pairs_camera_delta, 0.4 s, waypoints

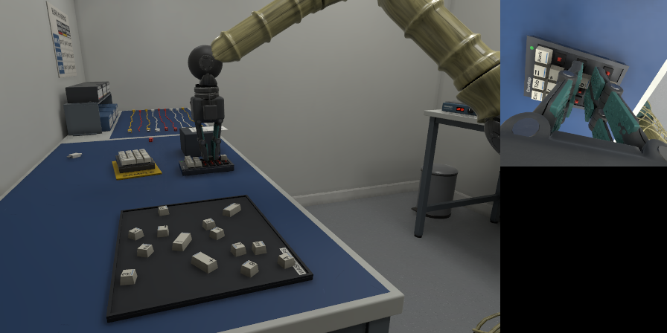R -110 -40 923, 1 96 28, 96 -9 27, 15. Camera 1129, -1 -96 -28

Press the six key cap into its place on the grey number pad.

position x=+1 y=-1 z=-1 rotation rx=-0.1 ry=-0.1 rz=+0.0 grip=+12
